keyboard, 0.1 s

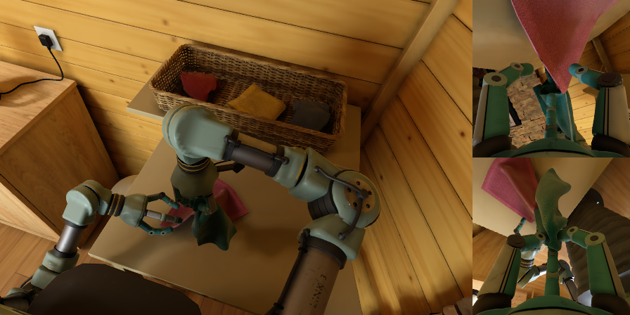R -48 567 309, 0 100 0, -27 0 -96, 5, tips 0 -8 145, 14 9 141, -3 6 146. L -130 769 362, 89 46 2, -2 0 100, 64, tips 0 40 147, 35 -20 147, -34 -20 147. Base. Camera 874, 6 79 61, 100 -7 0

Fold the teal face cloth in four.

R> z28 L> d7 f3 x1
